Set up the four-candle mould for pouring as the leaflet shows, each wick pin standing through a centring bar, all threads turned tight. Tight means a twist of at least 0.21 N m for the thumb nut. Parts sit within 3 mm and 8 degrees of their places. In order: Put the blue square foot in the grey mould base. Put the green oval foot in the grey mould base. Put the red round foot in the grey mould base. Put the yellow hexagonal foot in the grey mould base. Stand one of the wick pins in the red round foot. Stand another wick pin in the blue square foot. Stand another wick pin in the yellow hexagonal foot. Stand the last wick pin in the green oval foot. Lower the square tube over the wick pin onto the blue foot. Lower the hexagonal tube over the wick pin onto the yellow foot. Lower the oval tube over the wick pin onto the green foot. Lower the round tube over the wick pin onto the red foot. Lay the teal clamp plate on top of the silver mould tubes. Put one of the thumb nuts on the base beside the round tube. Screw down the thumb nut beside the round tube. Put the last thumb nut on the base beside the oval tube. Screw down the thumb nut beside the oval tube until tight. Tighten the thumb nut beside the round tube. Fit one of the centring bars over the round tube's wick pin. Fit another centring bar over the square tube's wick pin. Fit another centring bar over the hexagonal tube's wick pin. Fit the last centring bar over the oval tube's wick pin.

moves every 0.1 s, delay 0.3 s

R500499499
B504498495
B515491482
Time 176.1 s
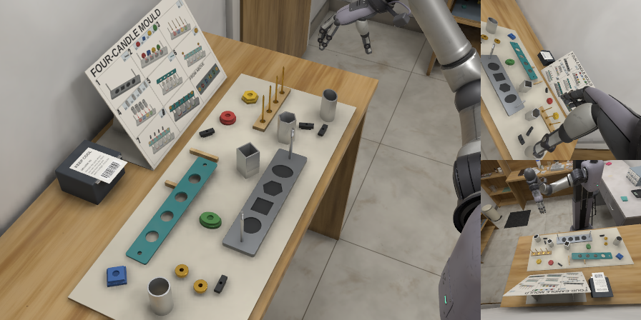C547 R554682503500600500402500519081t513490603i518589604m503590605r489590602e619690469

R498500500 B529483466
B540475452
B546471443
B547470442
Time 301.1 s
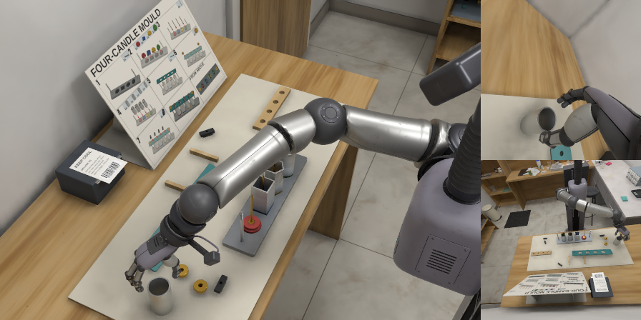C547 R457741395500600500406500467058t513504604i520574605m506575605r492534556e538687449

hold
hold
R501499501
hold
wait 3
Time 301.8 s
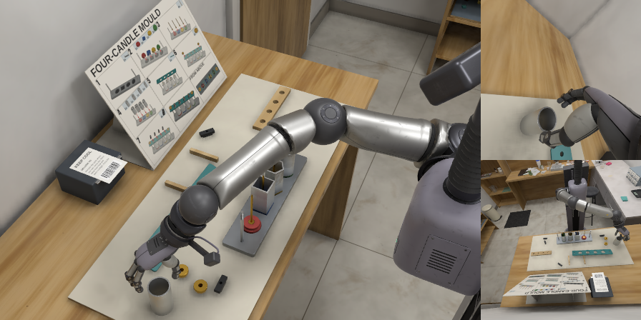C547 R457741395500600500406500467058t513504604i520574605m506575605r492534556e538687449

R501507499
R501515499
R501521499
R501521499
R501514499
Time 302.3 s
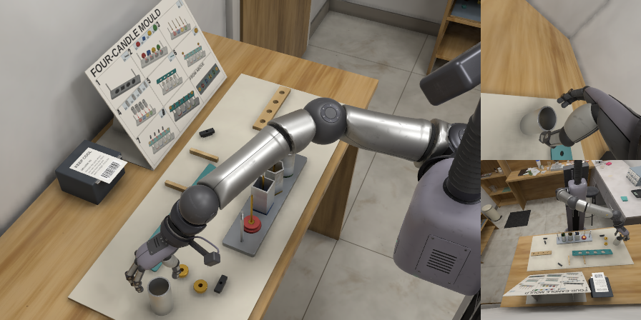C547 R457742395500600500406500467058t513504604i520574605m506575605r492534556e538687449

hold
hold
hold
Rt500506500i500496500m500496500
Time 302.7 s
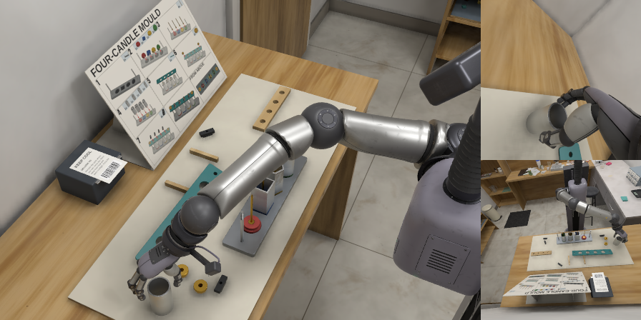C547 R458748395500600500406500467058t513504604i520574605m506575605r492534556e537690449

Rt500512500i500488500m500488500
Rt500503500i500499500m500497500
Rt500506500i500498500m500498500r500500499
Rt501510499i500497499m500497499r500500497
Rt501516498i500492499m499493499
hold
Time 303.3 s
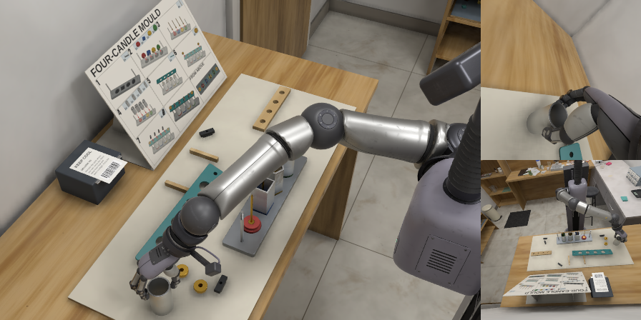C547 R458749395500600500406500467044t513511604i520567606m506567605r492534556e537690449

Rt500514498i499493500m500492499r500500498
R501497501r500500498
R503488502r500500498
R506478506500501500500i499493499r500500498
